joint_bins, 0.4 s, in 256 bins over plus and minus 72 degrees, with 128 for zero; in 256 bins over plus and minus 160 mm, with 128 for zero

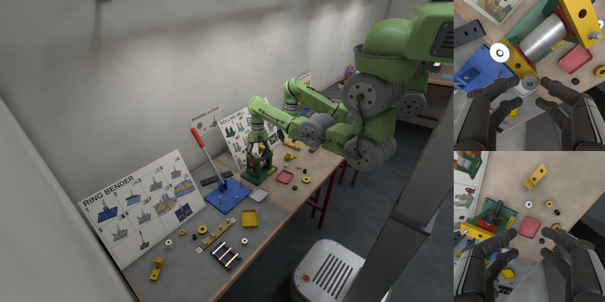R joints -19 -12 58 70 82 -161 -115, 443 -36 201, -8 13 -99, -87 -50 0, 36, tips 18 -26 146, 18 26 147, -18 26 147, -18 -26 146. L joints -10 -12 87 20 131 127 -167, 488 148 164, -12 10 -99, -65 -76 0, 31, tips 19 23 147, 18 -23 147, -18 -19 146, -18 18 145. Torso joints 839. Base. Camera -63 849 841, 61 -55 -58, -71 -71 -7

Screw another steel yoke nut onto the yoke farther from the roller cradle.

128 128 128 128 128 128 128 74 128 128 128 128 128 128 128 128 128 128 128 128 130 130 121 135 129 136 165 61 128 128 128 128 128 128 128 127 128 128 130 128 128 128 128 128
